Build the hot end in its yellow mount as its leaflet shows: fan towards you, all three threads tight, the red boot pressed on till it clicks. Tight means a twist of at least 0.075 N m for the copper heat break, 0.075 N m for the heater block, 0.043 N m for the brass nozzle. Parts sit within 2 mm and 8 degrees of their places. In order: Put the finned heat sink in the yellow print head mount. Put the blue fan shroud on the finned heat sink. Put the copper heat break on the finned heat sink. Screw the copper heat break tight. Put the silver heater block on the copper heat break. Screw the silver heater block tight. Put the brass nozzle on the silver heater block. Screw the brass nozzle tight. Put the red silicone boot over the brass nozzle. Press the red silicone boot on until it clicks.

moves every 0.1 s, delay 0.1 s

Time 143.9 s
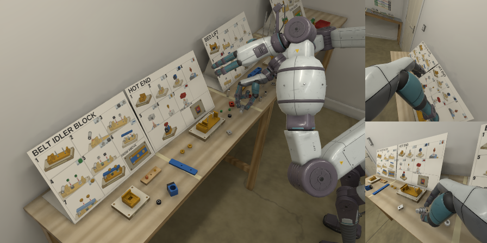C541 R569736558479581445406500535006t522541653i523578655m509555579e686702662 L541649510461562568576481562119t521513652i530370654m506370654e598698417

R498481506522495492500t501510497i501489497e466456498
R498483507522495492500t501512497e467458495
R499485506522495493500i502489497e469462493
R499485506522494493500t502512497i502488497e470464491
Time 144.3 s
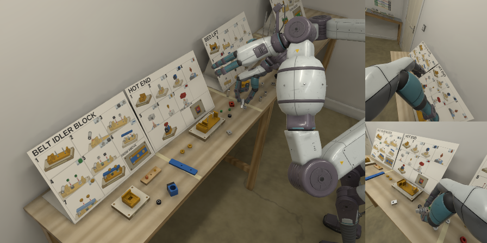C541 R569730562491595470404500528005t522541653i523578654m509555579e674686660 L541649510461562568576481562119t521513652i530370654m506370654e598698417

R499486507522494494500e472465489
R499486507522494494500e473466487
R500487508522495495500e475467486
R501488507522495495500e476469485
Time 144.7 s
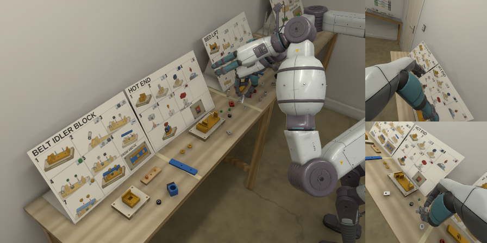C541 R569725566500600499402500521005t522541653i524577655m509555579e663673656 L541649510461562568576481562119t521513652i530370654m506370654e598698417

R501489508523495496500e477470484
R501490509523495496500e479472484
R501490510522495496500e481473484
R502491511522496496500e484474486
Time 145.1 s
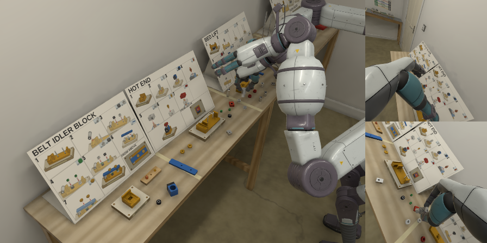C541 R570721571504597526401500515005t523541653i524577655m509555579e657664651 L541649510461562568576481562119t521513652i530370654m506370654e598698417

R503492513521496497500e486476486
R504493513520497498500
R504494513517498498500
R504496510513498498500
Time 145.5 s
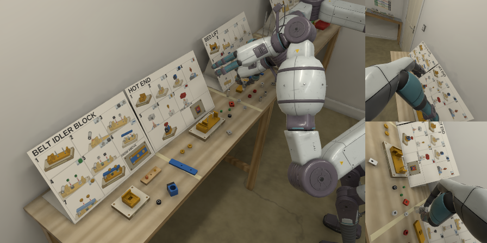C541 R571717578505584554400500510005t523541653i524577655m509555579e651653645 L541649510461562568576481562119t521513652i530370654m506370654e598698417

R503497508508499499500t501510497i501490497m500501499
R502498506505500500500t501506498i501494498
R501499503503500500500t501505499i501495499
Rm500500501
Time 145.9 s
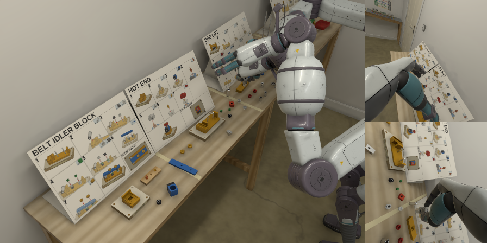C541 R572716581505579561400500509006t523541653i524578655m509556578e650651644 L541649510461562568576481562119t521513652i530370654m506370654e598698417

Ri500495499
hold
hold
hold
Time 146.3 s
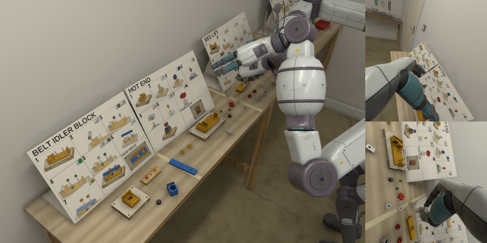C541 R572716580505579561400500508006t523541653i523578655m509556579e650651644 L541649510461562568576481562119t521513652i530370654m506370654e598698417

B500502500
B501504500
B501506500
B501507500
B502509500
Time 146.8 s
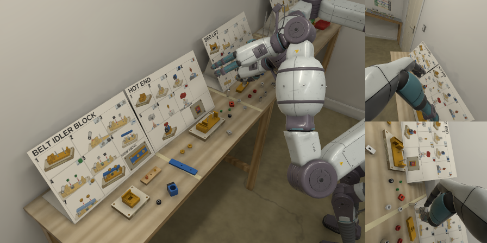C541 R571716579505579561400500508006t523541653i523578655m509556579e649651642 L540649508461562568576481562119t521513652i530370654m506370654e597698415

B502512500
B502514501
B503516501
B503517501
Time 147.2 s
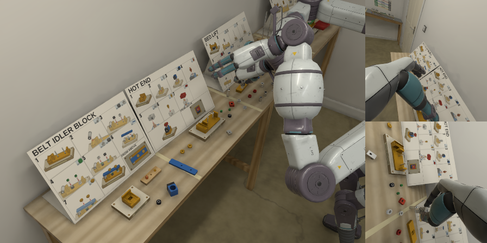C541 R568716574505579561400500508006t523541653i523578655m509556579e646651638 L537649503461562568576481562119t521513652i530370654m506370654e594698411

B504519500
B504521500
B504523500
B504524501
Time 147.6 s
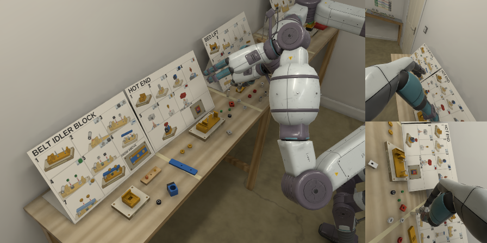C541 R563716567505579561400500508006t523541653i523578655m509556579e640651631 L532649497461562568576481562119t521513652i530370654m506370654e589698404

B504526501
B505527501
B505529501
B506531501
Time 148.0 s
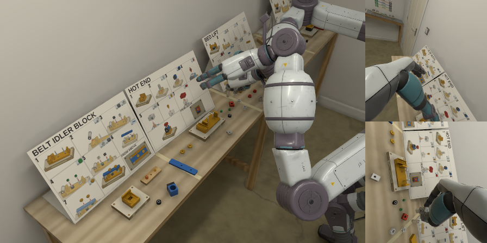C541 R556716558505579561400500508006t523541653i523578655m509556579e634651622 L526649487460562568576481562119t521513652i530370654m506370654e583698395

B506532501
B506533501
B506535501
B506536501
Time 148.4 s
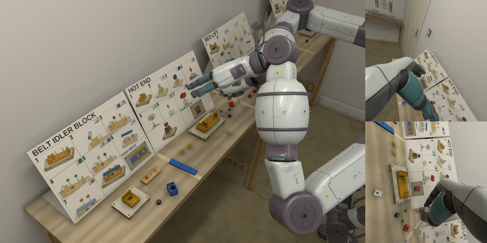C541 R548716546505579561400500508006t523541653i523578655m509556579e625651611 L518649475460562568576481562119t521513652i530370654m506370654e575698383

R500500500 B506537501
B506538501
B507539501
B507540501
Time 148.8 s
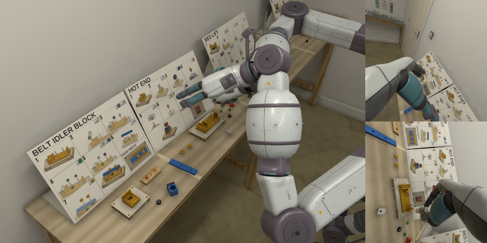C541 R540716535505579561400500507006t523541653i523578655m509556579e619651601 L510649464460562567576481563119t521513652i530370654m506370654e569698374

B508541501
B508542501
B508542501
B507543501
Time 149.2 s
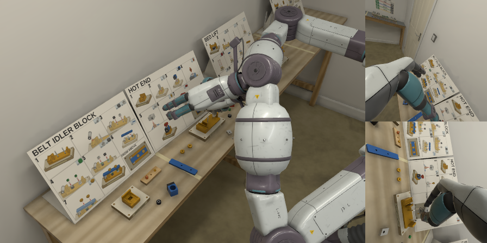C541 R529716519504579561400500507006t523541653i523578655m509556579e606651584 L499649448460562567575481563119t521513652i530370654m506370654e557698356

B507543501
B507544501
Rt500505499 B508544501
B508544501
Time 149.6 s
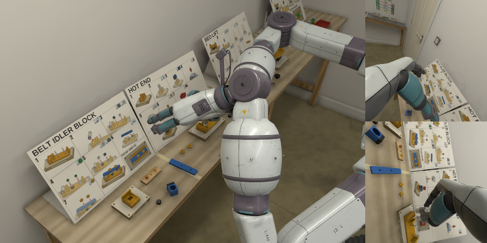C541 R519716504504579561400500507006t523541653i523578655m509556579e595651569 L489649433460562567575481563119t521513652i530370654m506370654e547698341

B508544501
B508544501
B508545501
B508544501
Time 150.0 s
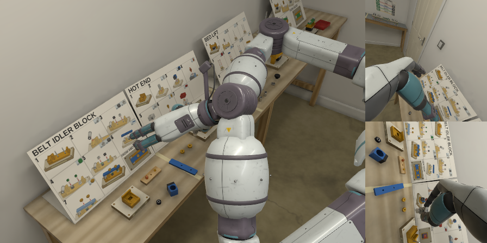C541 R508716489504579561400500506006t522541653i523578655m509556579e585651554 L478649417459562567575481563119t521513652i530370654m506370654e537698326

B507544501
B507543502
B507543502
B508543501
